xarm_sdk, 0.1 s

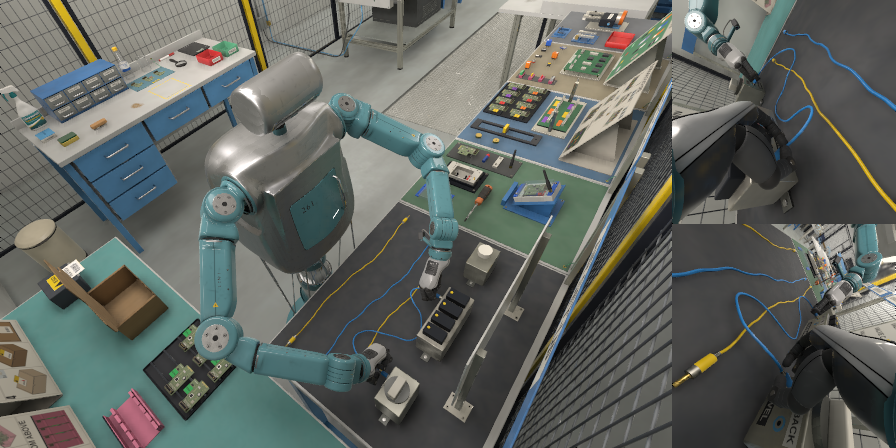R 488 -225 39, 30 2 -95, -8 100 0, 7, tips 18 31 106, 18 63 108, 7 44 74. L 487 65 34, 28 0 -96, -4 100 -1, 0, tips 18 -38 105, 19 -52 107, 6 -44 63. Base. Camera 712 -499 1056, -49 46 -74, 77 62 -13
right.set_servo_cartesian([487.9, -224.6, 38.9, -179.7, 17.5, -175.1])
right.set_gripper_position(64)
right.move_thumb(17.6, 31.1, 106.4)
right.move_index(17.9, 62.9, 107.9)
right.move_middle(6.6, 43.7, 74.3)
left.set_servo_cartesian([487.4, 64.6, 34.1, -179.5, 16.1, -177.6])
left.set_gripper_position(0)
left.move_thumb(18.3, -38.3, 105.1)
left.move_index(19.4, -52.5, 107.4)
left.move_middle(6.3, -44.2, 62.8)
base.move(0.0, 0.0, 0.0)

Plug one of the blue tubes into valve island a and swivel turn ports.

right.set_servo_cartesian([489.0, -224.6, 38.2, -179.7, 17.5, -175.1])
right.set_gripper_position(62)
right.move_thumb(17.9, 30.9, 106.3)
right.move_index(18.3, 62.9, 107.3)
right.move_middle(6.6, 43.7, 74.5)
left.set_servo_cartesian([499.5, 65.5, 37.3, -179.4, 16.5, -177.4])
left.set_gripper_position(1)
left.move_thumb(20.9, -58.1, 93.0)
left.move_index(23.2, -34.0, 93.5)
left.move_middle(6.3, -44.2, 62.6)
base.move(0.2, 0.0, 0.0)
